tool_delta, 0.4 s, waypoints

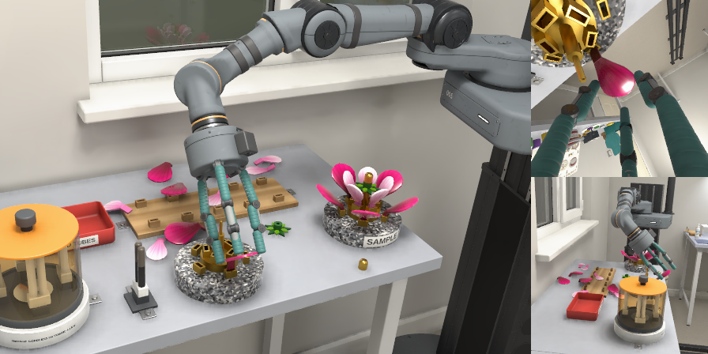R 3 631 928, 29 71 -65, 86 10 50, 64. Base. Camera 746, 3 47 88, 100 -7 0

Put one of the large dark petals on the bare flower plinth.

R503500503500500500488
